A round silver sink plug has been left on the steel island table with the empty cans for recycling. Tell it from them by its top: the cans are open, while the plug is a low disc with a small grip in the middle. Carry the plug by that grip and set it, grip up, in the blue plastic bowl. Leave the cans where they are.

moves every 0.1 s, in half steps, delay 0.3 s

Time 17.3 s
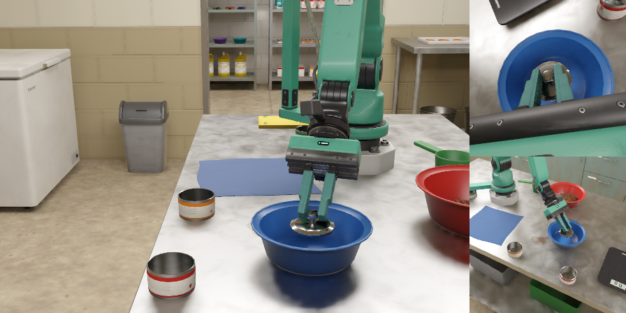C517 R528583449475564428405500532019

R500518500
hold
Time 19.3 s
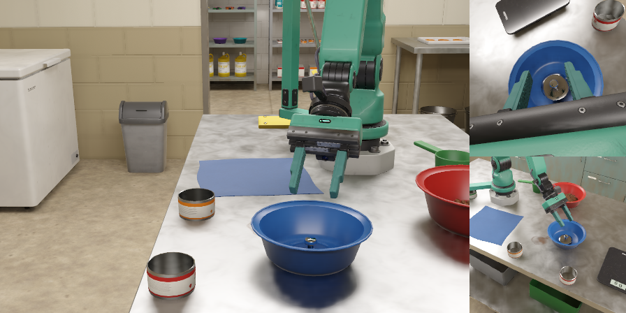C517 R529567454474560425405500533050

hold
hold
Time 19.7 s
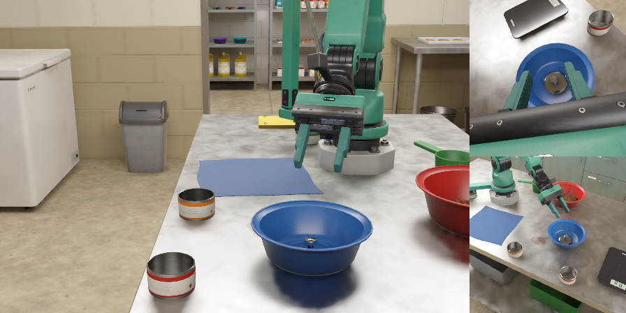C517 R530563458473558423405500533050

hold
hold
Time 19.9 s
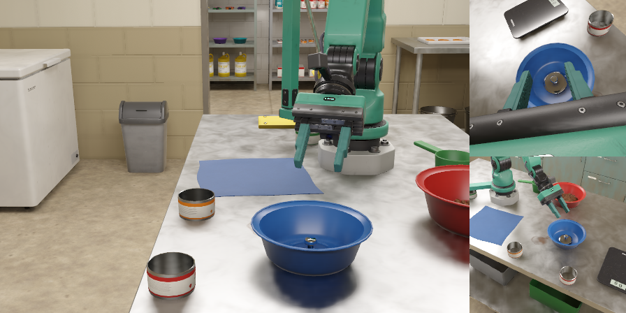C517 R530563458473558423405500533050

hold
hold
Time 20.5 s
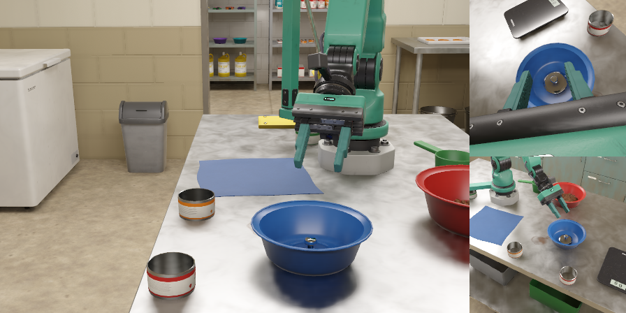C517 R530563458473558423405500533050

done
